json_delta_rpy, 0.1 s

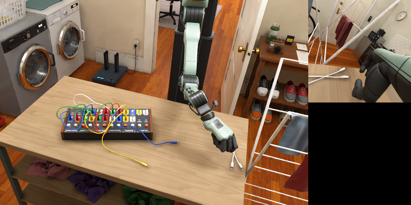R 726 324 88, 12 26 -96, 56 78 28, 12, tips 22 34 129, 23 78 131, 8 52 90, -14 48 80. Base. Camera 1662 220 993, -77 -20 -60, -30 95 6

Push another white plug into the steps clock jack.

{"arm": {"position": {"x": 3.3, "y": 10.7, "z": -9.9}, "rotation": {"roll": -0.5, "pitch": 3.0, "yaw": 0.1}, "grip": 0.11}}
